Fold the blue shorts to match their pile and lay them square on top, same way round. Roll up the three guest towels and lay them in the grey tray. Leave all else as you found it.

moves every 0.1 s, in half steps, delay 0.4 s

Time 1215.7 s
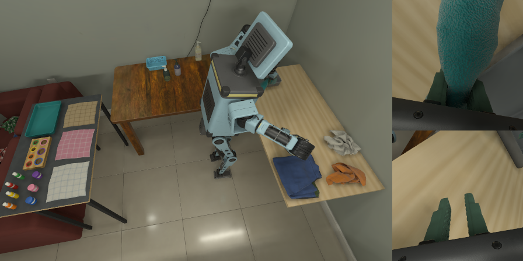C557 R640832466487554583535425555021e630740377 L640815577499600500434499575022e587730624

L500502551501520501500
L500498551501520499500
L500498548501520499500
L499500547500520500500
L499500544500516500500
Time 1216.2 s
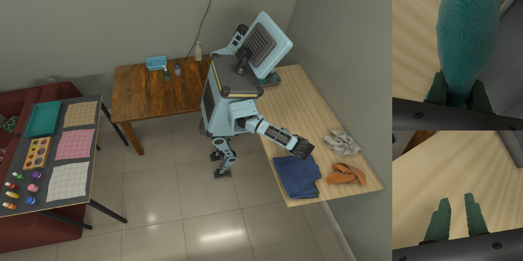C557 R640832466487554583535425555021e630740377 L640815590499600500448500585022e581731628

L499502544500514500500
L499502544500514500500
L499504541500514500500
L498506540503512500500
L496508538503512500500
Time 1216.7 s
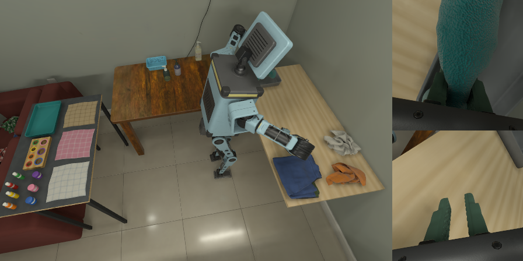C557 R640832466487554583535424555021e630740376 L640815603500600500463500593022e574732631

L498506537500512500500
L498506534500512500500
L498506534500510500500
L497506532500510500500
L498506531500510500500
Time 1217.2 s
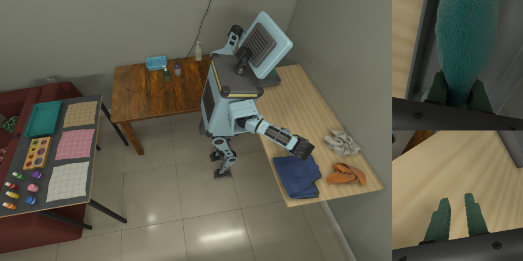C557 R640832466487554583535424555021e630740376 L639816614500600501474499597022e570734632

L500506527500508500500
L499504514
L498500504500502500500
hold
hold
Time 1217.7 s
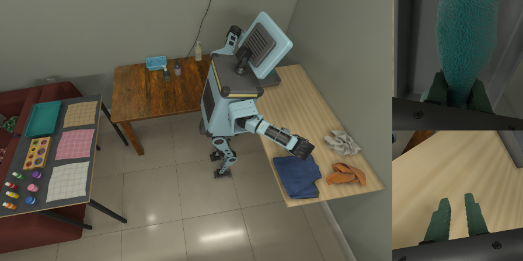C557 R640832466487554583535424555021e630740376 L639818623500600500483500599022e568735633

hold
hold
hold
hold
hold
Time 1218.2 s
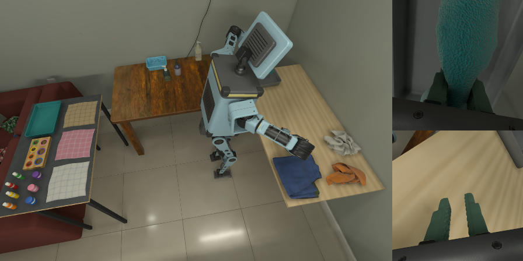C557 R640832466487554583535424555021e630740376 L639818624500600500484500599022e567736633

hold
hold
hold
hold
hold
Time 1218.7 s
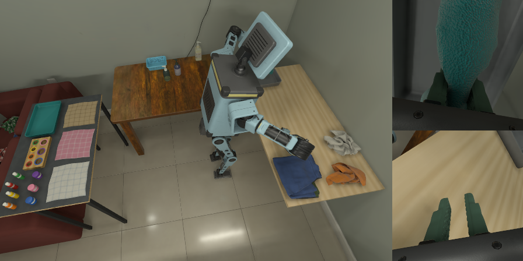C557 R640832466487554583535424555021e630740377 L639818624500600500484500599022e567736633

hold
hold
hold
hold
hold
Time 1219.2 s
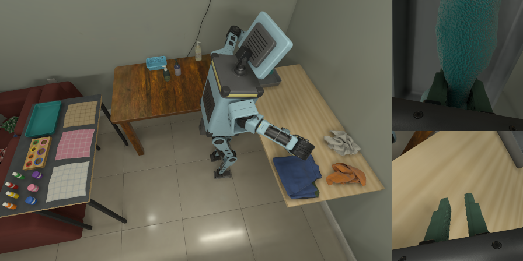C557 R640832466487554583535424555021e630740377 L639818624500600500484500599022e567736633

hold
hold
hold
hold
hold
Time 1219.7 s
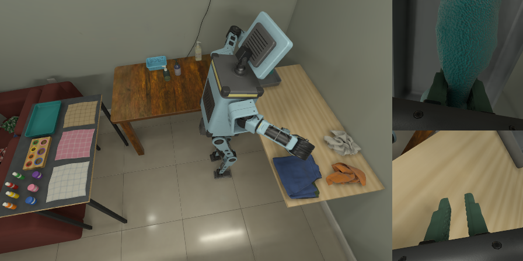C557 R640832466487554583535424555021e630740376 L639818624500600500484500599022e567736633

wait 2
L501506501
L500514503
L500518503
L500518503
L500518503
L500520503
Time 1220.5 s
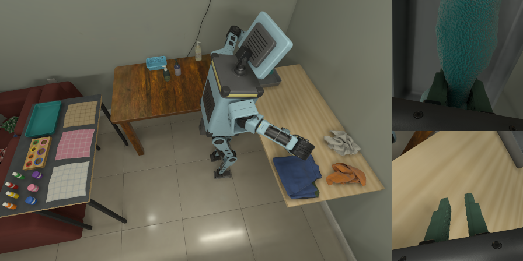C557 R640832466487554583535424555021e630740377 L639819624500600500484500599022e567736633

L500522503500502500500
L498524504
L500524506
L498524507
L498524507
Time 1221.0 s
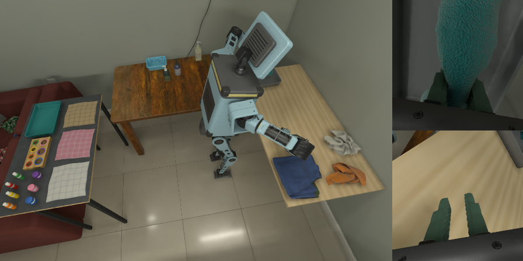C557 R640832466487554583535424555021e630740377 L639824625500600500484500599022e569737633

L500524506
L500526506
L498528507
L499528508
L499526508
